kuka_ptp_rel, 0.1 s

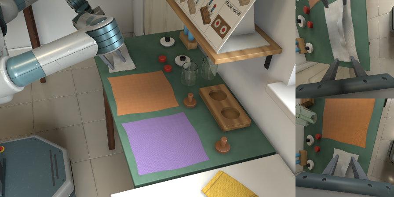R joints 111 9 -107 116 -107 78 20, 575 40 832, 50 -1 -87, -87 0 -50, 51. L joints 87 55 -81 133 64 -89 -13, 573 250 832, 50 -1 -87, -87 0 -50, 50. Torso joints 513. Base. Camera 334 -1201 1720, 22 72 -66, 96 -29 1

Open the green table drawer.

R: PTP_REL {A1 0.22, A2 0.18, A3 0.41, A4 0.27, A5 0.57, A6 0.03, A7 0.01}
L: PTP_REL {A1 0.38, A2 0.06, A3 0.26, A4 0.26, A5 0.80, A6 -0.37, A7 0.12}
